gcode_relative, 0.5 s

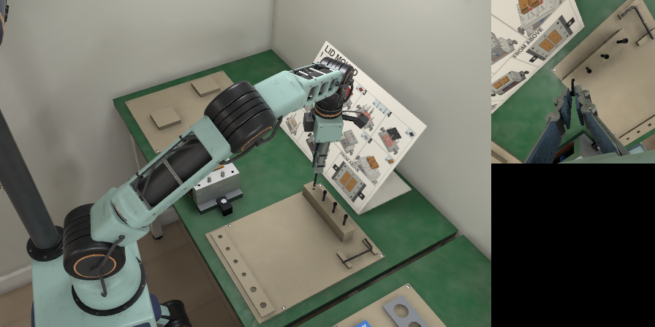R 586 178 140, 0 0 -100, -28 -96 0, 9. Base. Camera 115 -566 1059, 23 64 -73, 94 -33 1

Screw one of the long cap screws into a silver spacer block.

G91 G1 X-18.4 Y20.6 Z53.7 A0.2 B-0.3 C6.7 S0.0
